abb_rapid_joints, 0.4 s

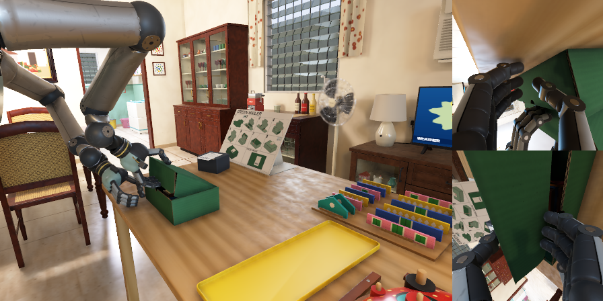R joints 98 -3 -128 118 -68 -54 29, 494 20 127, 71 14 -69, -69 -1 -72, 57, tips 0 -46 145, 23 31 147, 0 29 147, -23 26 146. L joints 60 58 -120 116 15 -12 -55, 429 86 35, 45 -70 -56, 89 36 26, 12, tips 0 16 145, 23 -14 146, 0 -14 147, -23 -14 146. Torso joints 773. Base. Camera 214 -800 411, 54 80 -25, 82 -57 -4
T_ROB_R: MoveAbsJ [98.0,-2.7,-127.7,117.5,-68.0,-54.0,29.4], vmax, fine, tool0;
T_ROB_R: g_MoveTo 56.9;
T_ROB_R: Set_thumb [0.0,-46.0,144.8];
T_ROB_R: Set_index [23.0,31.4,146.6];
T_ROB_R: Set_middle [0.0,28.6,146.7];
T_ROB_R: Set_ring [-23.0,25.7,146.0];
T_ROB_L: MoveAbsJ [59.5,57.9,-120.3,116.3,15.1,-11.8,-55.1], vmax, fine, tool0;
T_ROB_L: g_MoveTo 12.3;
T_ROB_L: Set_thumb [0.0,16.0,145.1];
T_ROB_L: Set_index [23.0,-14.0,146.4];
T_ROB_L: Set_middle [0.0,-14.0,146.6];
T_ROB_L: Set_ring [-23.0,-13.7,146.5];
Set_torso [772.8];
Set_base [0.0,0.0,0.0];

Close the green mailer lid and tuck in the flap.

T_ROB_R: MoveAbsJ [96.8,-3.6,-128.2,117.2,-69.1,-55.1,30.9], vmax, fine, tool0;
T_ROB_R: g_MoveTo 41.9;
T_ROB_R: Set_thumb [0.0,-37.3,144.8];
T_ROB_R: Set_index [23.0,26.7,145.9];
T_ROB_R: Set_middle [0.0,24.2,146.0];
T_ROB_R: Set_ring [-23.0,23.9,146.0];
T_ROB_L: g_MoveTo 12.6;
T_ROB_L: Set_thumb [0.0,16.5,144.7];
T_ROB_L: Set_index [23.0,-14.6,146.6];
T_ROB_L: Set_middle [0.0,-14.1,146.9];
T_ROB_L: Set_ring [-23.0,-13.6,146.7];
